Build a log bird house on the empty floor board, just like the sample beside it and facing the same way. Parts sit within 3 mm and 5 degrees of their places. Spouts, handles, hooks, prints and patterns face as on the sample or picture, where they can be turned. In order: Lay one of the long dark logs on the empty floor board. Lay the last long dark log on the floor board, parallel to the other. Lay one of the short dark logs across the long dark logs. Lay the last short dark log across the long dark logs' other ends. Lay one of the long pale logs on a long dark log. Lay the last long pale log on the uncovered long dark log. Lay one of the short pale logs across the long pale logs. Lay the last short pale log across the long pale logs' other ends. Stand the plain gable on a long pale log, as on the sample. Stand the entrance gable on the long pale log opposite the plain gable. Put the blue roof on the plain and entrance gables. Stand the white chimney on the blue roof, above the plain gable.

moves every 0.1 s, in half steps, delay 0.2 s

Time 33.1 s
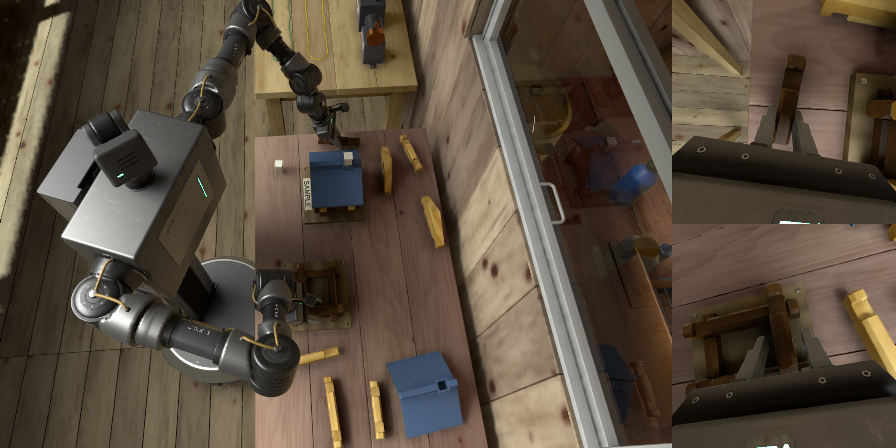C564 R491846351559581504507500400047e470758298 L507854507542591497492500400022e440754545

R488432490501498502500e505412509 L521422488
R480426469499494503500e493394486 L530402482
R471438445500492504500 L538394475
R465464423500490506500e447480381 L541394466
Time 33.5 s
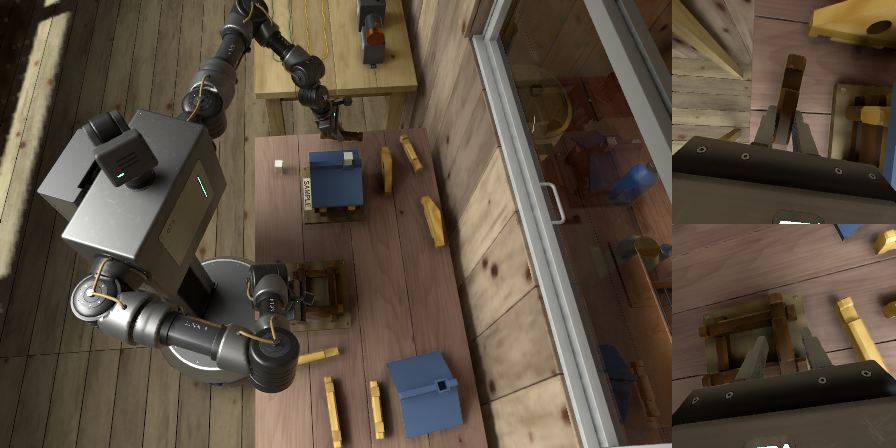C564 R489835349558581505509500400047e470744298 L511840505542591497492500400022e438752545

R464490411500486506500e420526344 L541394455500498500500
R464514404498486507500 L540398447
R465528406498486507500 L538402441
R473530427500488506500 L532418448501498502500
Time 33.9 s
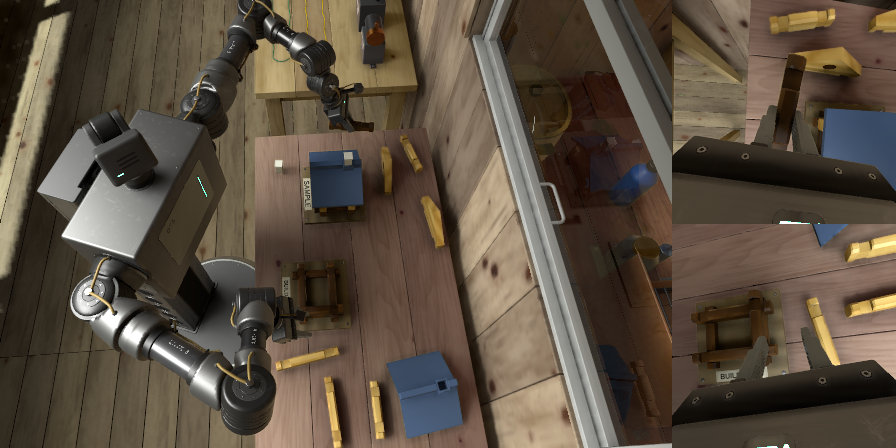C564 R482831332554584509517500401047e455745270 L518819497542590497493500400022e447751543

R485526454500492504500 L523444459
R495520474 L516464468
R498518484498496501500 L514474474
R498516484 L512472474e524460485
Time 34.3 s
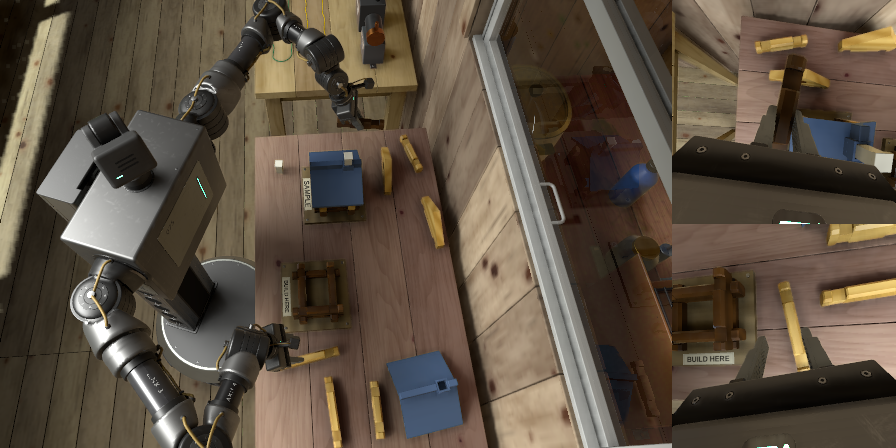C564 R478837320551585512523500403047e438754253 L523806488542591498494500400022e460747538

R496518482501498502500 L512466470e525450482
R501520485501498502500 L515452448502498499500e544438469
R506522493 L519442425500496500500e560418448
R508512499 L520440405e567398428
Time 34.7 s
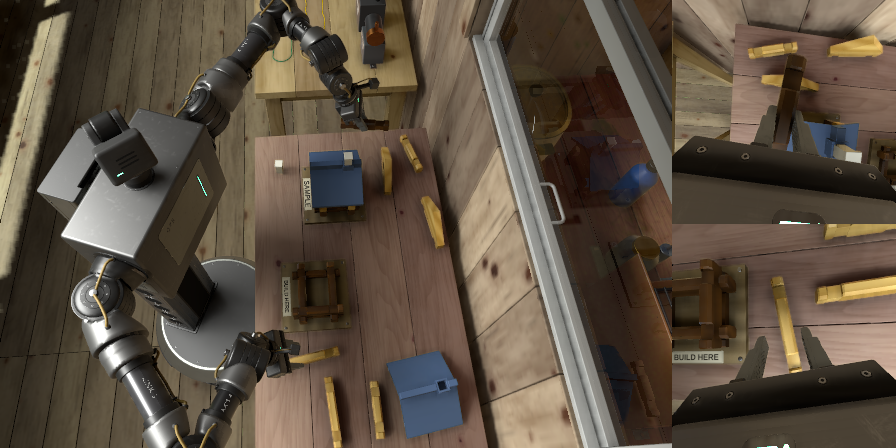C564 R477841317549586513525500403047e433758249 L526799481542591498495500400022e467738533

R504506500 L517446397500498500500e560386416
L509456392500498500500e554390405
L501462389500496500500e552406399
L495476384500496500500e554428392
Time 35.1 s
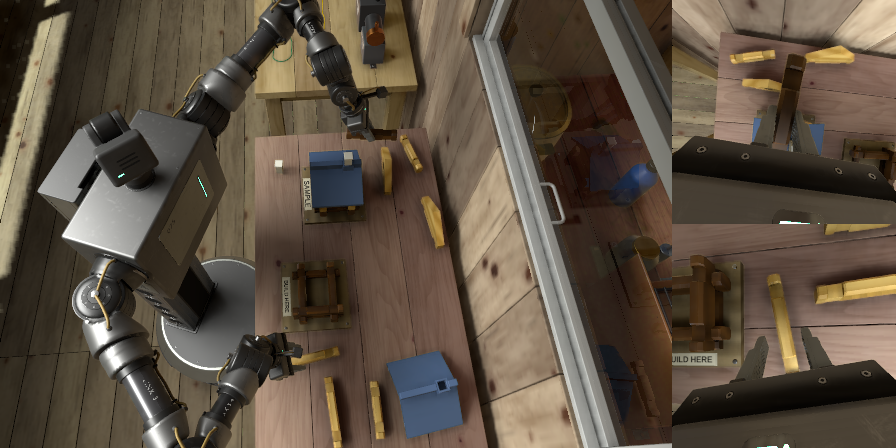C564 R479842317549586513525500403047e432760249 L530788461542591499497500400022e479716517

L491490384498496501500e552446389
L486504383498496501500e550458383
L479512388e543468381
L473522388500498500500
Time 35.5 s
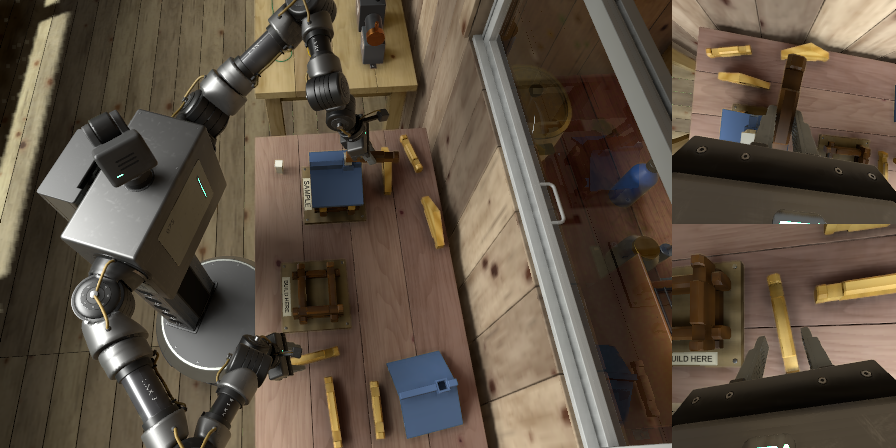C564 R479842317549586513525500403047e432760249 L527786434542591501501500400022e490703493

L466530393500496500500
L461540397
L459548402498498501500e520496371
L456556410498498501500e507494365
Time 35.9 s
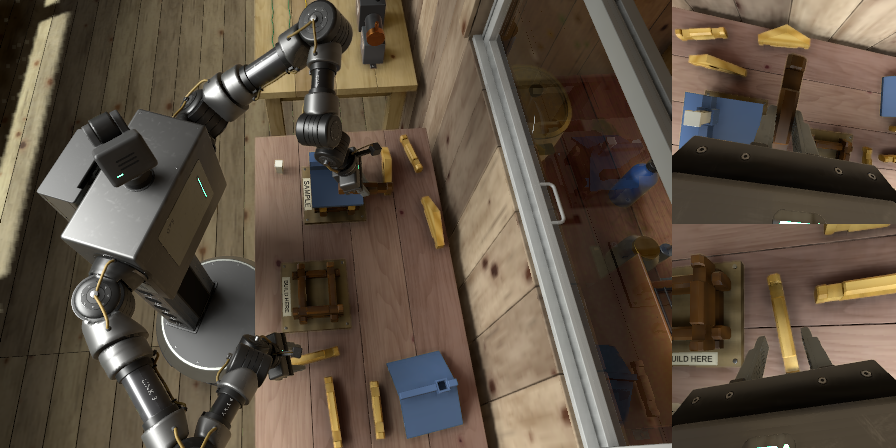C564 R478842317549586513525500403047e433760249 L521791415542591502503501400022e498701467

L450560418500496500500e503508366
L445566422e506532374
L444574429500498500500e506546378
L443580438
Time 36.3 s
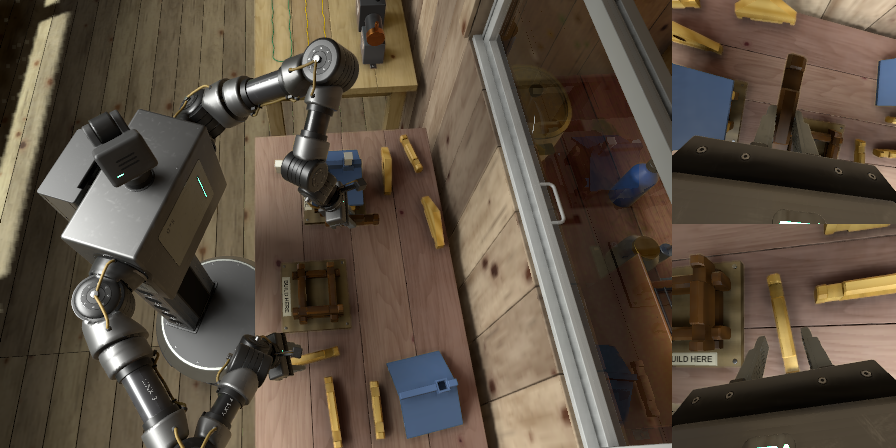C564 R478842317549586513525500403047e433760249 L511804398542591503505501400022e499703439

L439584446498498501500
L436586455
L437590464500498500500
L443584474
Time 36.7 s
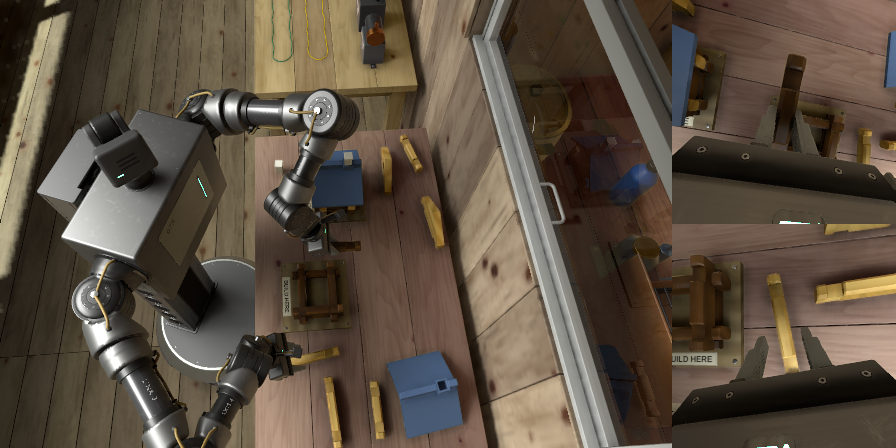C564 R479842317549586513525500403047e433760249 L499821386542591503506500400022e499716416

L452576486e482568430
L466556494
L478536500
L492516501
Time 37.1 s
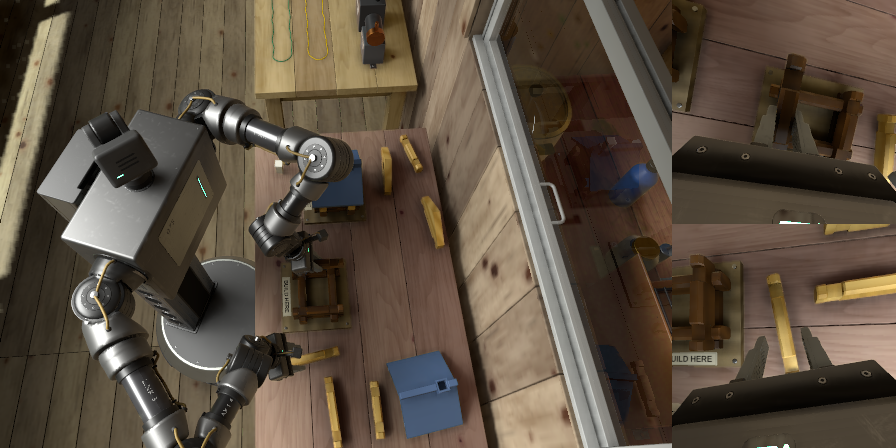C564 R478842317549586513525500403047e433760249 L489836382542591503507500400022e496730401

hold
hold
L500500500
hold
R503506501 L501506502
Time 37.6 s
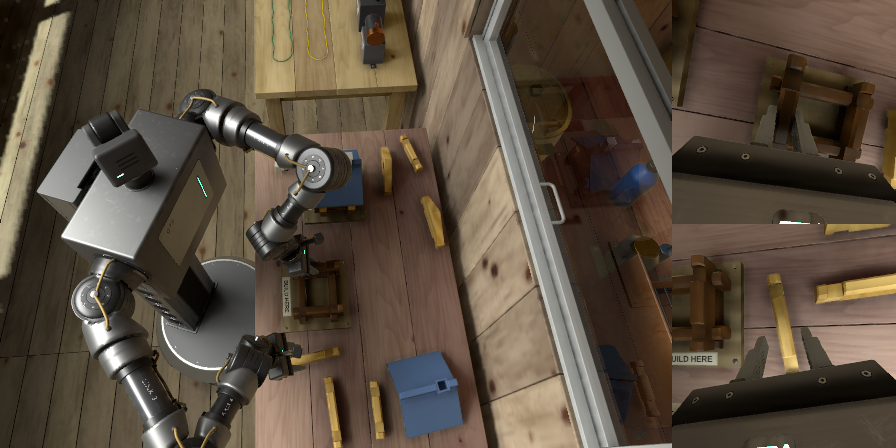C564 R478842317549586513525500403047e432760249 L488839382542591503507500400022e495732400

R508520504499500498500 L503518501
R515536507 L503530501498498501500
R522548509 L502532499
R524548506e504536509 L502526499
R517536504e502526506 L500518500
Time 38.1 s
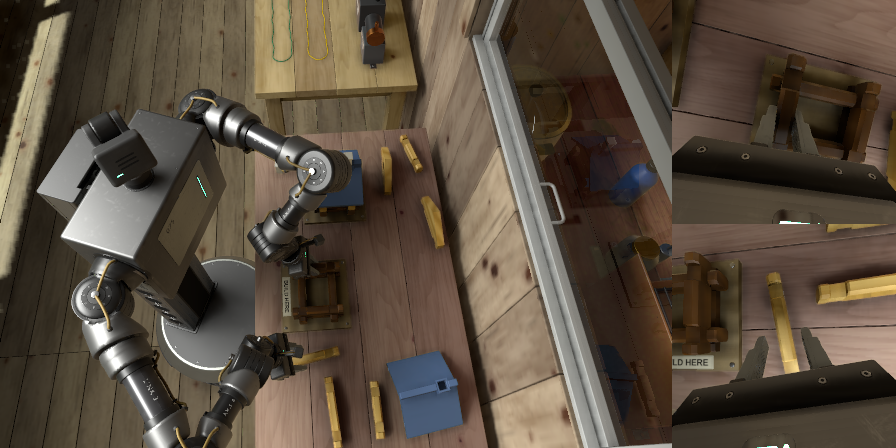C564 R481847318550586513525500403047e433766251 L488843382542591503508500400022e496737400

R509520501e499516503 L498512501
Re498508501 L498508501
hold
L500502500
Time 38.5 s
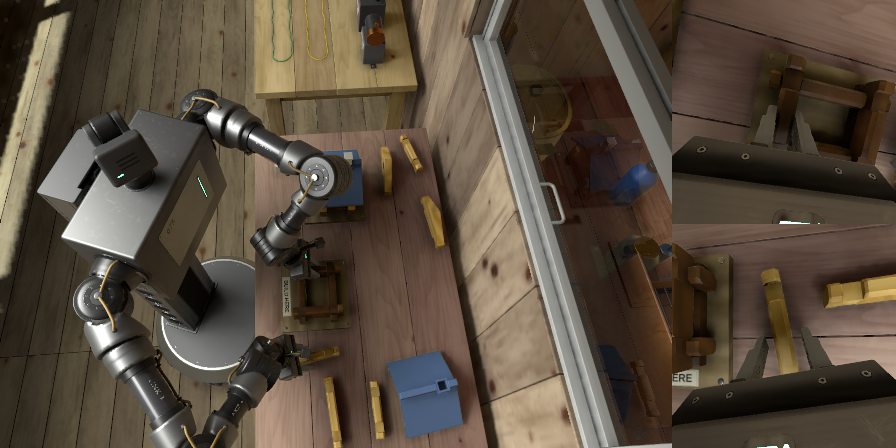C564 R484854319550586513525500403047e433770252 L489847382542591503508500400022e496740400

hold
hold
R501500502500500500460 L501502502500500500525
R501500502500500500460
R500500500500500500460
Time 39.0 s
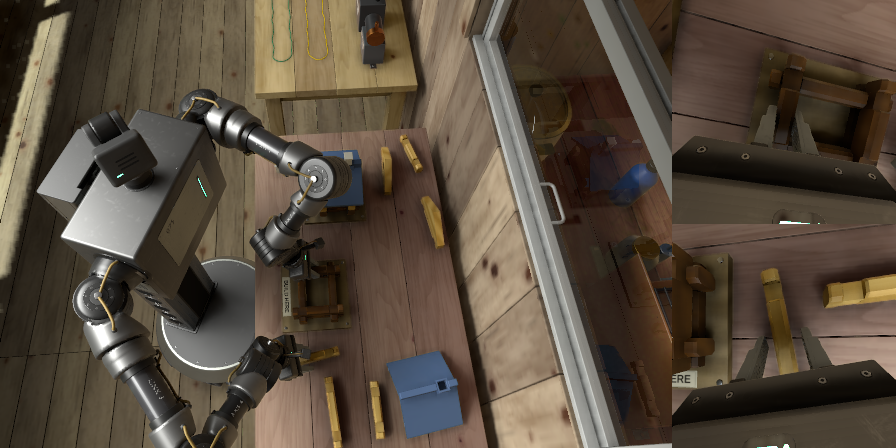C564 R484854319550586513525500403047e433770252 L489847382542591503508500400022e496740399

R500500500500500500460 L500500500
R498500501500500500470
hold
R500492500 L500492500
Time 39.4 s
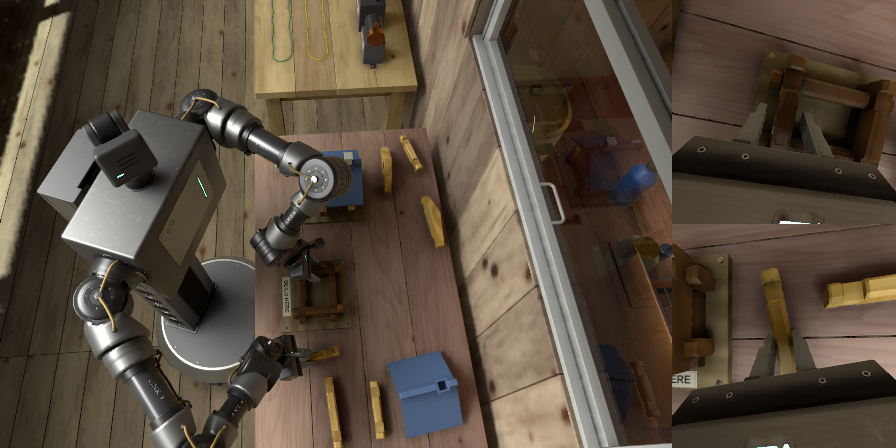C564 R484854319550586513525500403022e433770252 L489847382542591503508500400047e496740399

R500478500 L502478499
R501454504500496500500 L511458502499504498500
R500428511500492500500 L529434510499510496500
R498410522500484500500e520424503 L547420523500516494500e515420556
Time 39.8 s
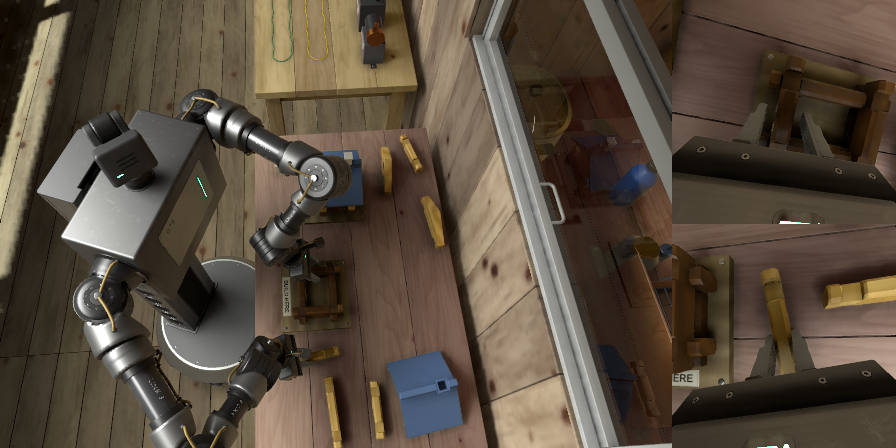C564 R484851319550586513525500403022e434767251 L489844382542591503508500400047e497736401

R496408536500474500500e518422504 L561416537501522491500
R497422544498466501500 L565420548500526489500
R497440548500462500500 L565424555498528488500
R495458549500462500500 L564428562498528488500
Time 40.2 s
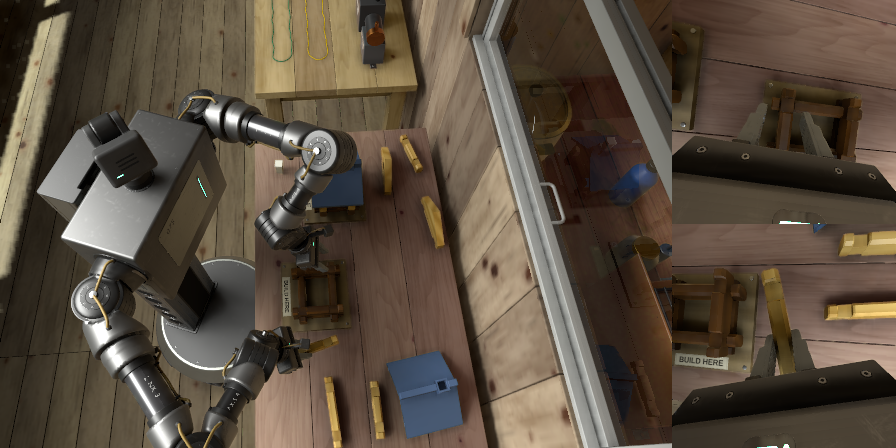C564 R483834324548585520538500408022e437752252 L499828387547588497495500400047e501720415

R495470549500462500500 L563432566497530486500
R495478549500462500500 L560436569497532486500
R495484549500462500500 L560438574497532486500
R496488546500462500500 L558442576495534487500
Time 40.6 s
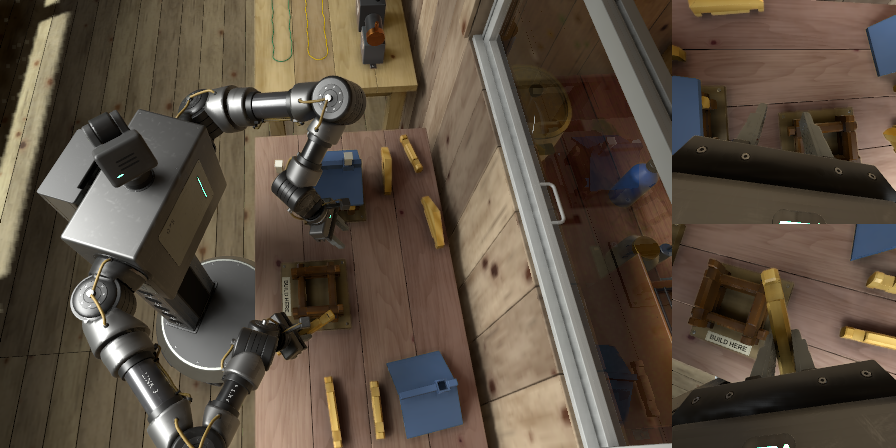C564 R482825335540586533564499424022e440748254 L513812402553583483471499404047e505712447

R494492547500462500500 L557446579494534485500e457542740
R494496547503462501500 L557448583493536486500e426562737
R492500548503462501500 L553452585493536486500
R493502545500460500500e525496522 L551458585491536486500
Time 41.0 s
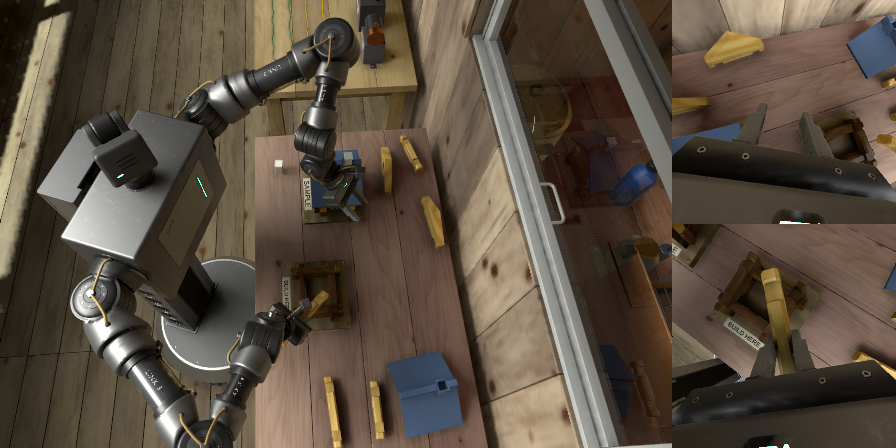C564 R481824343531586541581499441022e444749257 L524802415555578470452500412047e497719494

R493504543500462500500 L547464587491536486500
R493508543500462500500 L546472588489538487500
R493512543500462500500 L542480589489538487500
R493514543500462500500 L541488592487538488500
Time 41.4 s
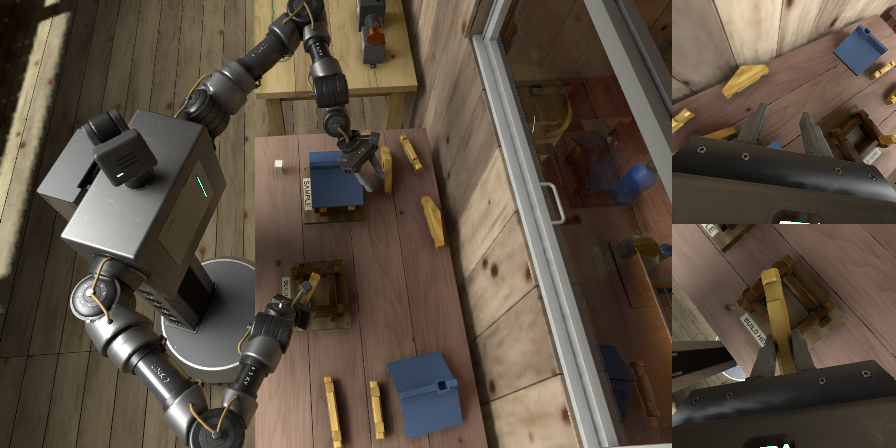C564 R480825354516586549595500468022e449749263 L535793435550570449429499429047e476736527

R493516543500462500500 L536498591488536490500
R492520541500464500500 L533512594488536492500
R494526536500468500500 L526526593486536492500
R495530527500476500500 L519544591487534494500
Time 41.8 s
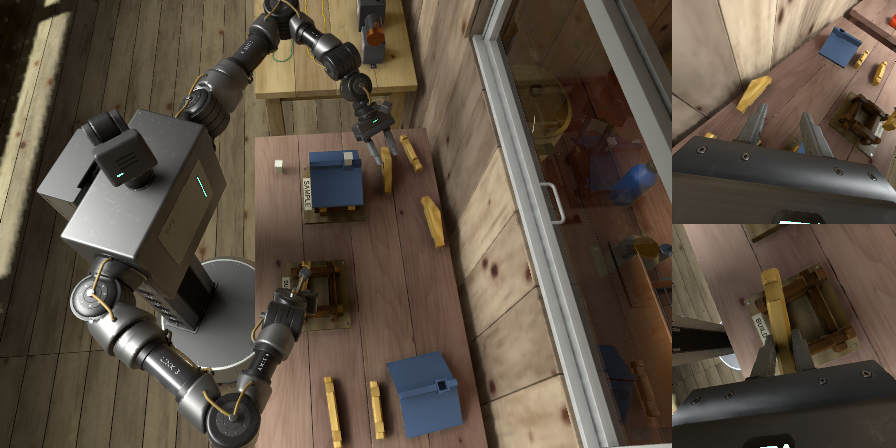C564 R478828363503586551600500495022e456751271 L543793454539561431413500450047e463745536

R497530516500484500500 L513560585489532493500
R500522506 L506574574490526495500
L500586562490520497500
R497502499 L495590549493516498500
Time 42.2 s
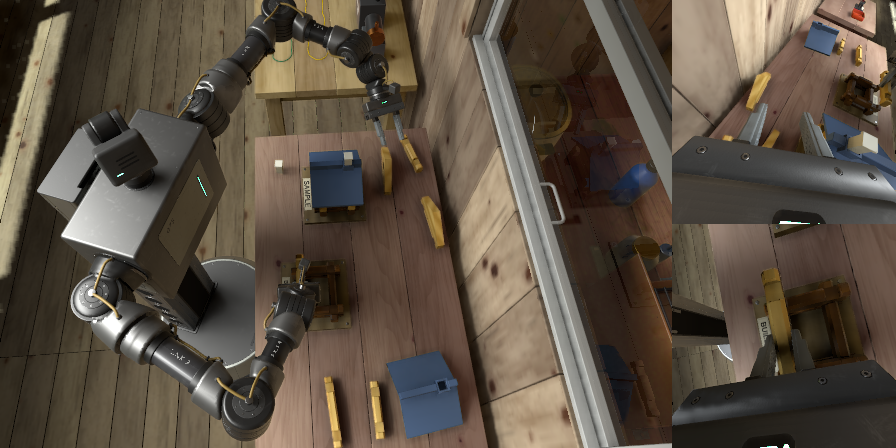C564 R478833367496586551600500507022e459755276 L546802470527554420405500468047e464748536

L490588536497512499500
L489574523497506499500
L492550512
L493528505500500500500
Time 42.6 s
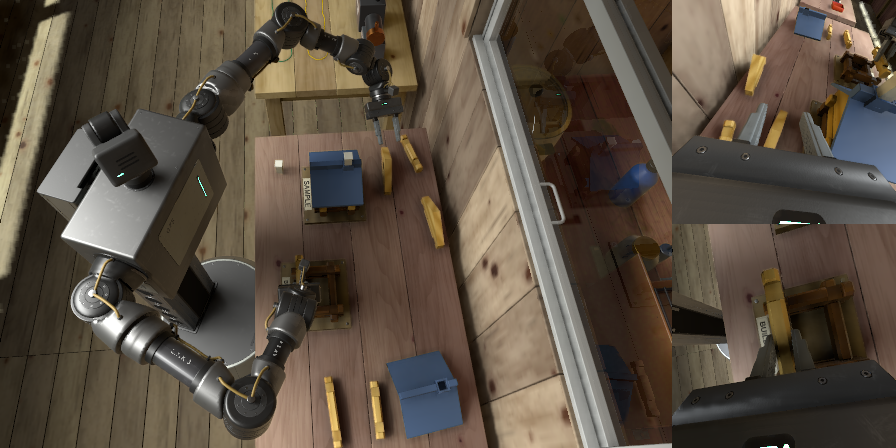C564 R478834367496586551600500507022e459755276 L545822480518550415402500479047e469753532

L496510501
hold
hold
hold
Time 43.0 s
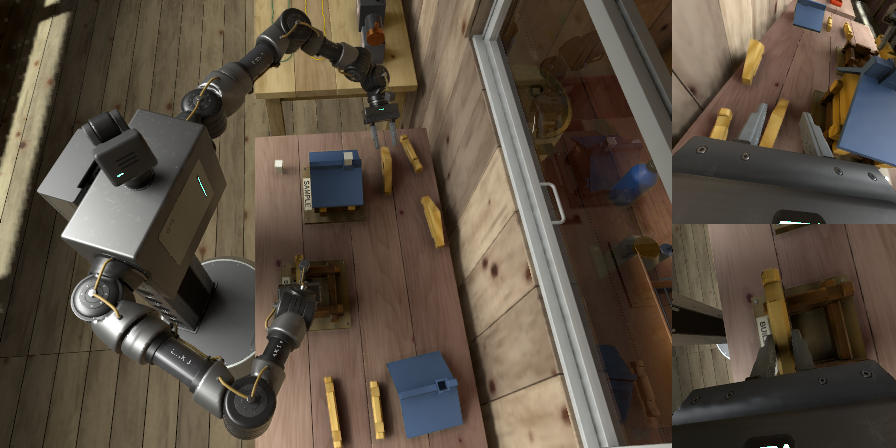C564 R478834367496586551600500507022e459755276 L544825481518550415402500479047e470755532

R502514499
R502528499
R501532497
R501526497502500499500
R499522498
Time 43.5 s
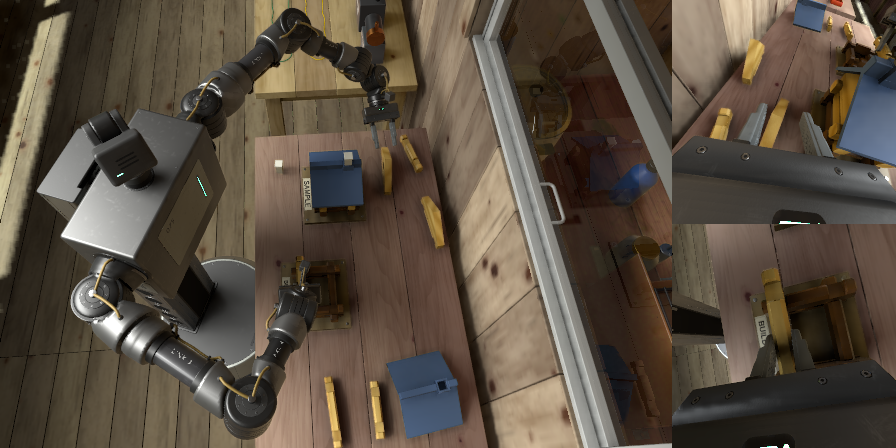C564 R478838367496586551600500507022e459758276 L544825481518550415402500479047e470755532

R498518501
R500510500
R500506500
hold
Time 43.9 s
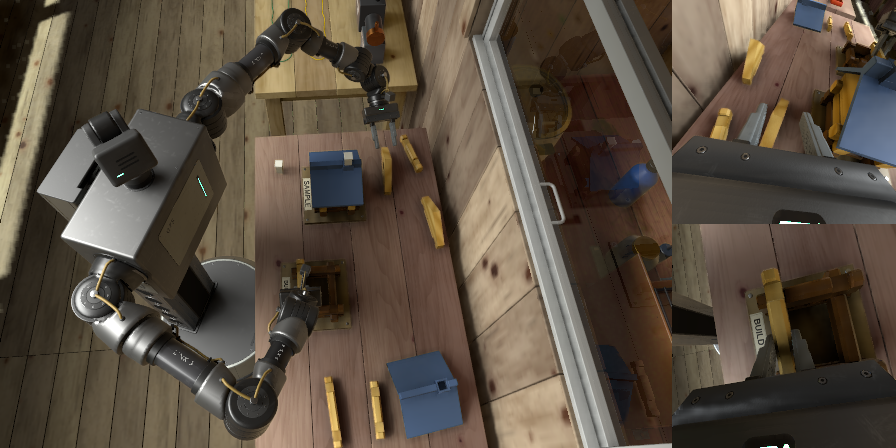C564 R478842367496585552600500507022e459761276 L544825481518550415402500479047e470755532

hold
R500502500500500500525
hold
hold
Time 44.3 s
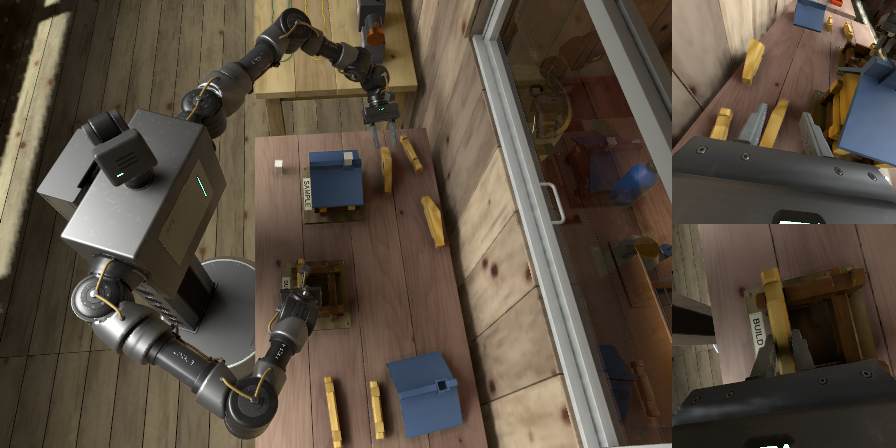C564 R478842367497586552600500507022e459761277 L544825481518550415402500479047e470755532

hold
hold
hold
R499492498
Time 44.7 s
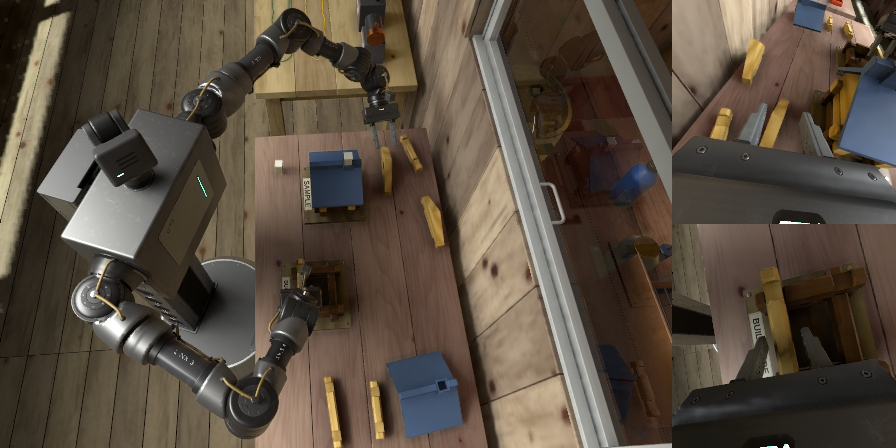C564 R478843367496586551600500507047e459761277 L544825481518550415402500479047e470755532

R499478496
R503456484
R508436465e488444473
R514432441501498502500
R520448418
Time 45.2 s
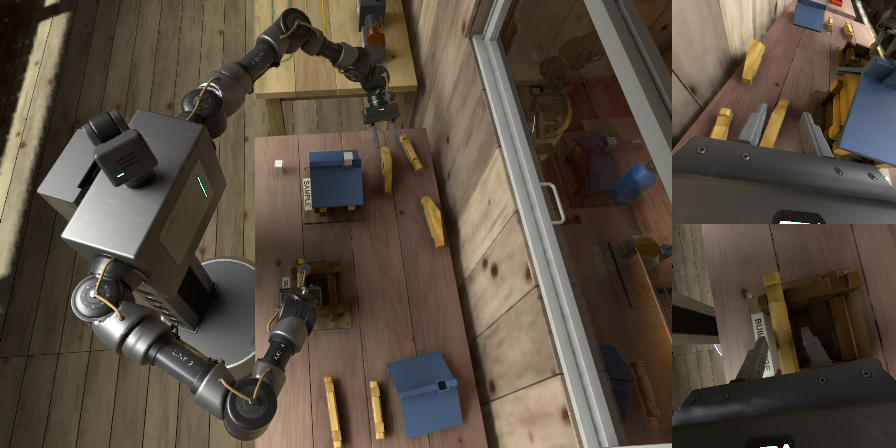C564 R478837364497586551600500507047e458755273 L544825481518550415402500479047e470755532

R525470401503496501500
R528486393
R528496393
R530502393500498500500
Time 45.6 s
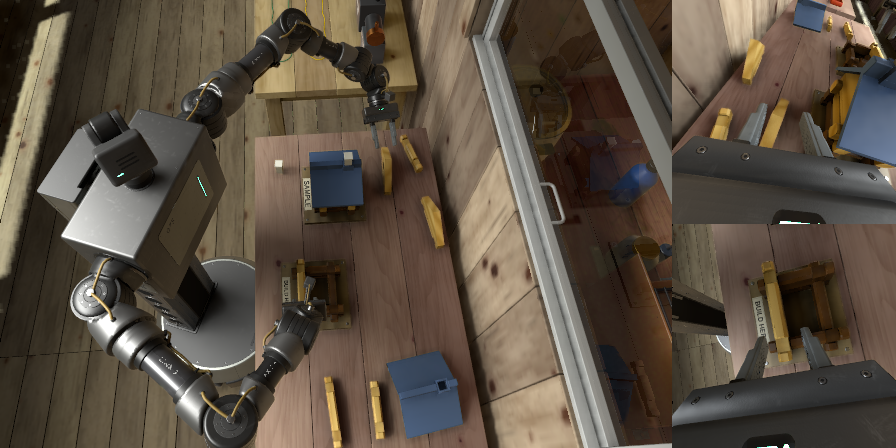C564 R483827347495585552600500509047e449748262 L544825481518550415402500479047e470755532

R528508393500496500500
R527512396
R529514395500498500500
R529516395500496500500
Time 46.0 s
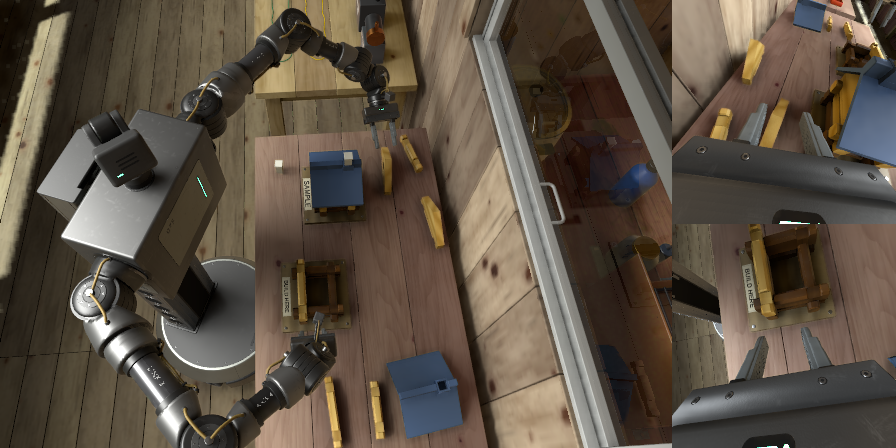C564 R489828323494585553599500511047e442746256 L544825481518550415402500479047e470755532

R529520395
R528522398500498500500
R528524398500498500500
R529528395500496500500
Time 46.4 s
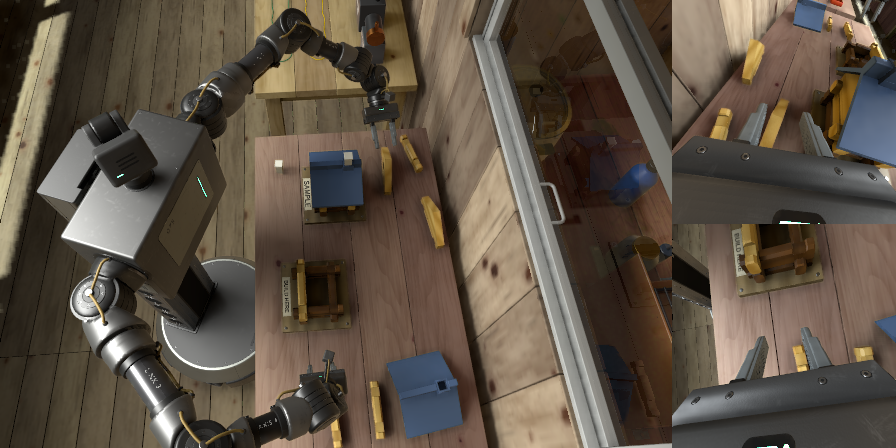C564 R495832301493584553599500513047e442746256 L544825481518550415402500479047e470755532

R526532405
R524534416500498500500
R517534442
R508530476 L500500500
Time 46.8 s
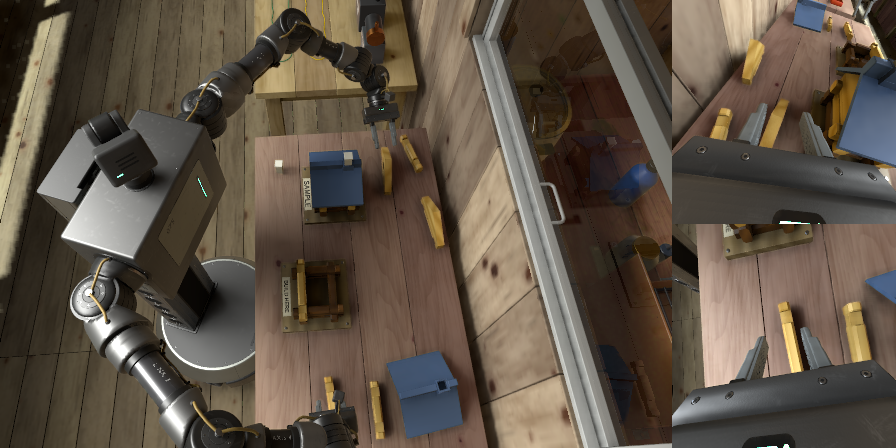C564 R501838282492584554599500515047e448749262 L544825481518550415402500479047e470755532

R501522497
R500512504500500500500
hold
R500500500
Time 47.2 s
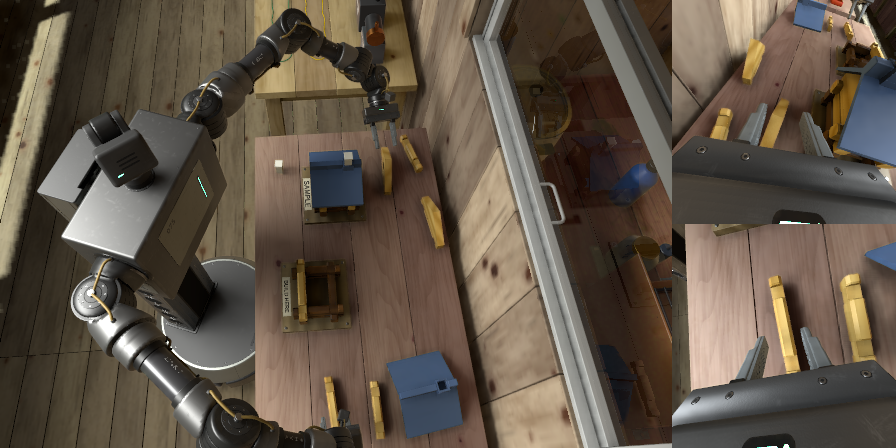C564 R502842278492584554599500515047e451753265 L544825481518550415402500479047e470755532

hold
hold
hold
R498514507
R499530515
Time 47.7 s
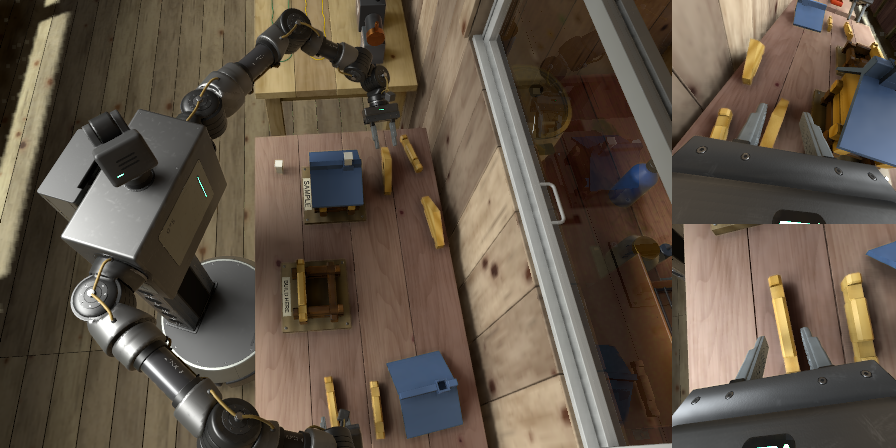C564 R502842278492584554599500515047e451753265 L544825481518550415402500479047e470755532

R496546525
R496550525
R495542521
R497528514
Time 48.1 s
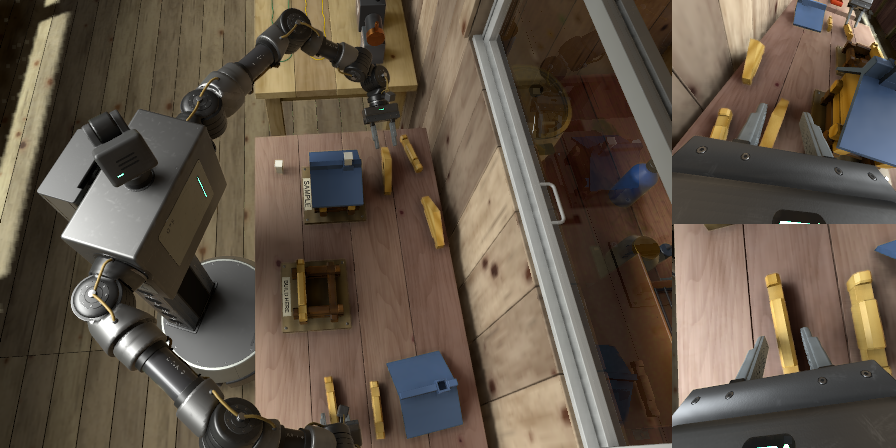C564 R501850283491584554599500515047e451758266 L544825481518550415402500479047e470755532

hold
hold
hold
R500500500
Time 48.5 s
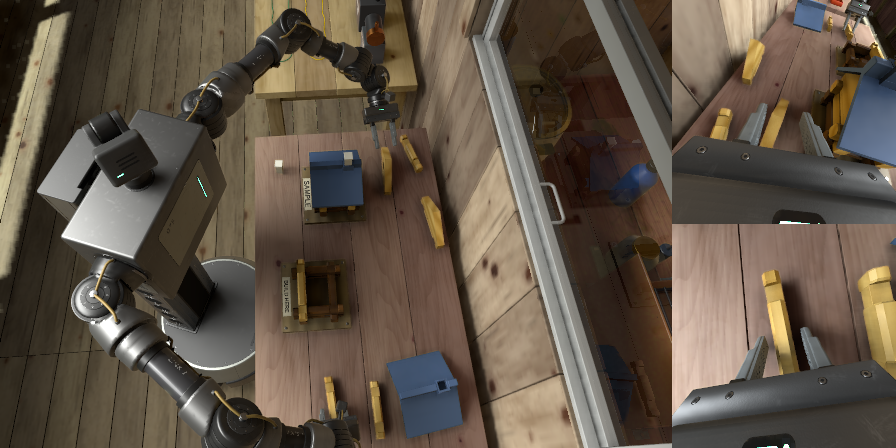C564 R501854284492584554599500515047e451761266 L544825481518550415402500479047e470755532

hold
R500500500500498500460
R500500500500498500460
R500500500500500500460
R500500500500500500461
hold
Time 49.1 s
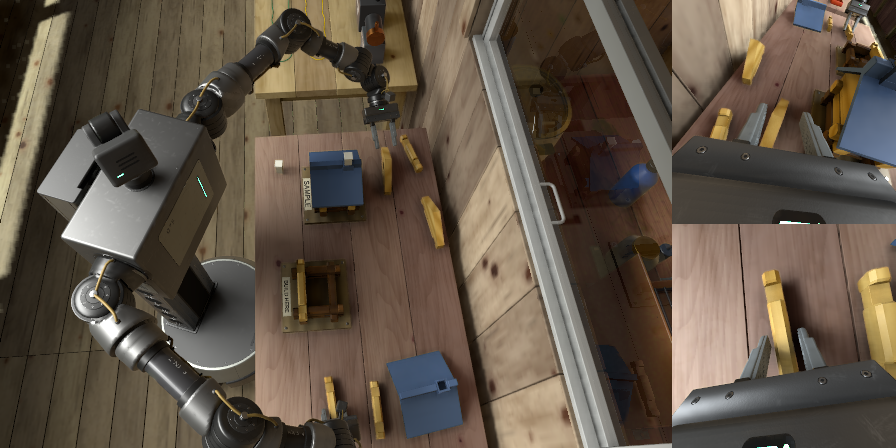C564 R501854284491584554599500516024e451761266 L544825481518550415402500479047e470755532

hold
R500492500 L503502501502500499500
R500476500 L509504507507498502500
R500452511 L520510514514496503500
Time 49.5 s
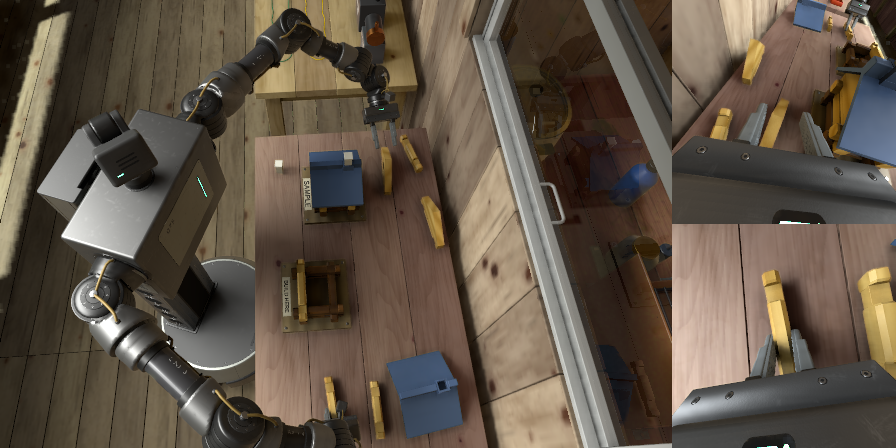C564 R501854284491584554599500516022e452760266 L544826481518550415402500479047e470755532

R498430529500502500500 L530516523523496504500
R498420556 L539520530530494506500
R499430582500502500500 L543520535533494509500
R499446601500502500500 L544522537533494509500e549490460
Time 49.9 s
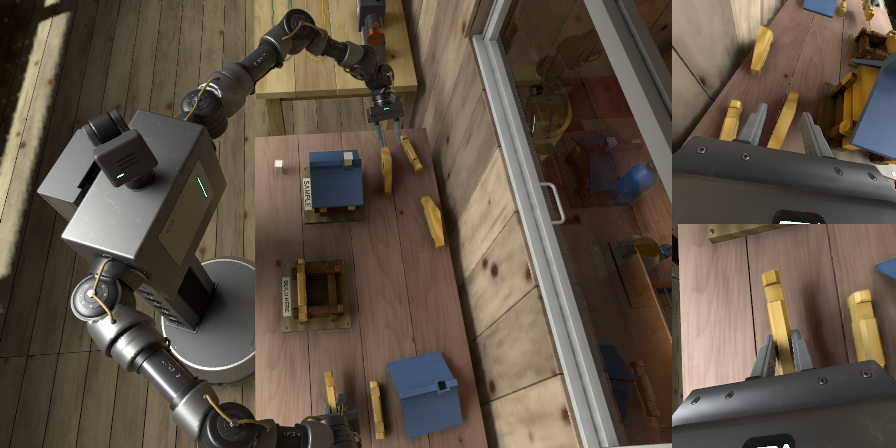C564 R501841290492584554599500515022e448751262 L550829485519562424403500476047e475752528

R499460607 L544524537533492509500e548496458
R499470611503504501500 L544528537534492511500e555498447
R498478616 L546526536534492511500e560496439
R498484616500504500500 L544528531533494509500e561504435
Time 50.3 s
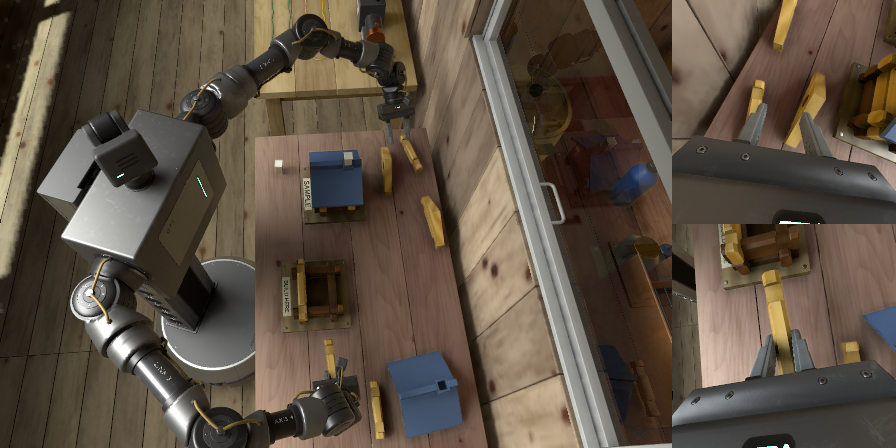C564 R501832312493584554599500513022e448748261 L559833493517579441404500471047e485751520

R498486616 L539532524529494508500e554512433
R498490614502504499500 L528534513522496507500
R497492617 L518530502
R498496614500504500500 L507520495
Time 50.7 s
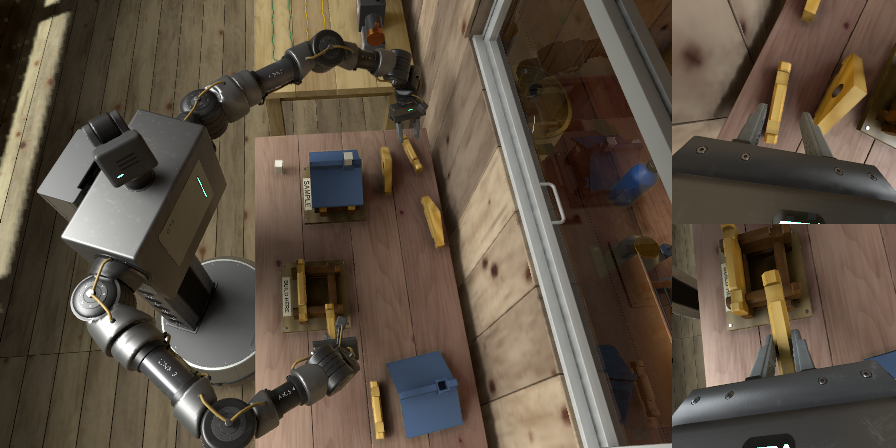C564 R501829338494584554599500510022e453750267 L567840498514590459405500468047e496753506

R498500616 L501510497
R496506610500502500500
R498514597502504499500
R499520571
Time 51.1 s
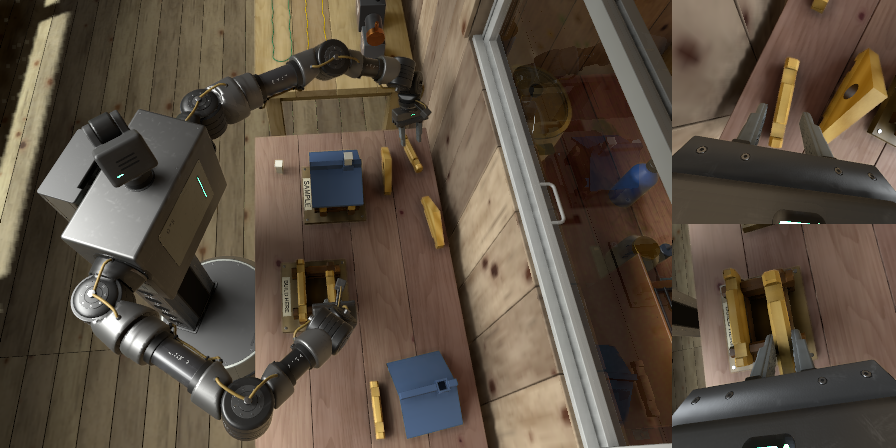C564 R500830359495584554600500509022e461753279 L568842498514590460405500467047e498755504

R499524537
R500518511
R500510500
hold
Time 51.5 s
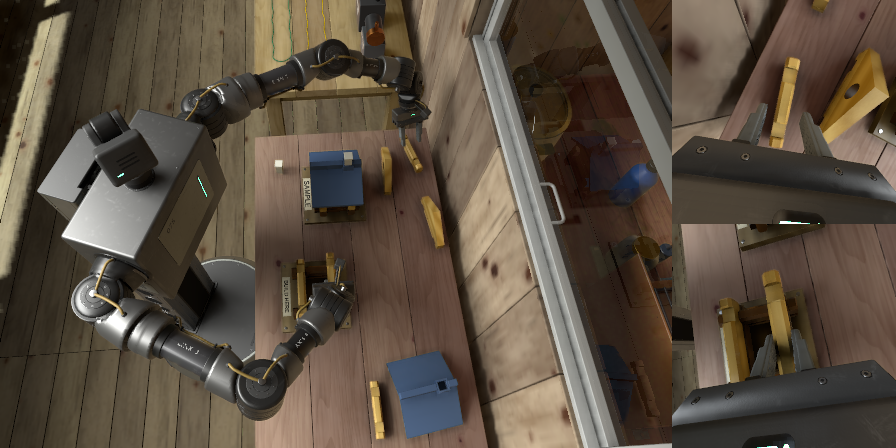C564 R500834368496584554600500507022e464757285 L568842498514590460405500467047e498755504

hold
hold
R500512500 L500516496
R500524500 L503532490503500501500
R500532500 L504548483
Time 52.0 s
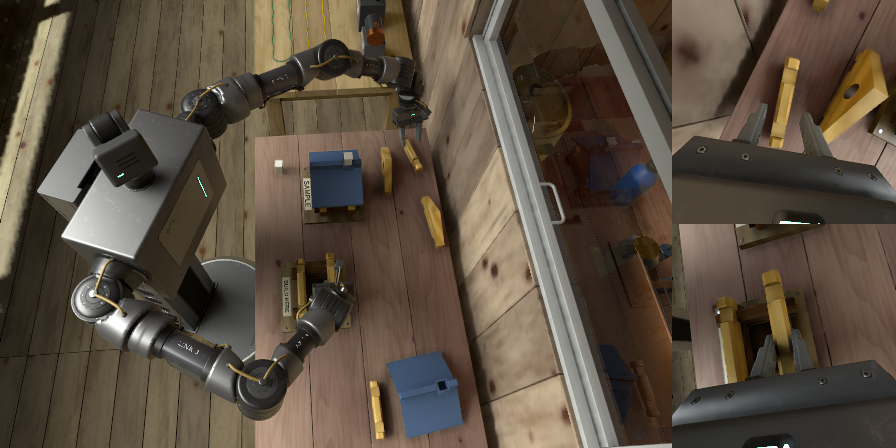C564 R500834369496584554600500507022e464758285 L568842498514590460405500467047e498756504

R502528499 L506552483
R499522498 L505544485
R497516499 L503526490
R497510499 L500510496
